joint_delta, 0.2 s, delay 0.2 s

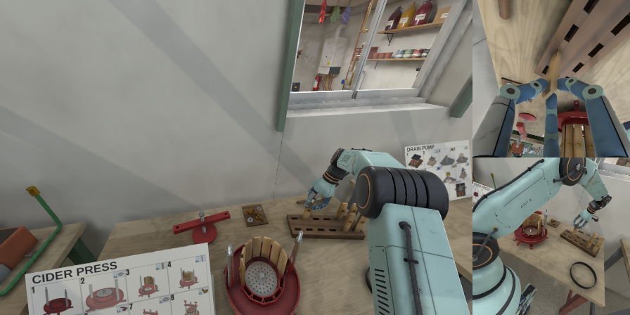R joints 31 40 65 23 73 153, 536 -237 130, 6 30 -95, -98 21 0, 15, tips 0 -15 148, 14 9 147, -14 8 147. Torso joints 199. Base. Camera 65 194 693, 85 -16 -50, -18 -98 0

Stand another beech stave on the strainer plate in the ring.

R500500500500500500485t500510494i489493494m511493494 B500500500
